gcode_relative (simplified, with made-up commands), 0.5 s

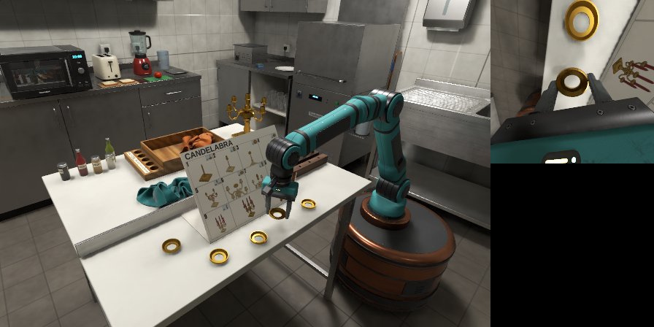R 299 839 58, 0 0 -100, 96 28 0, 57. Base. Camera -71 1541 663, 52 -71 -47, -80 -60 2

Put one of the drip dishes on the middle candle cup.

G91 G1 X5.0 Y-5.2 Z64.7 A0.0 B0.0 C0.0 S46.7
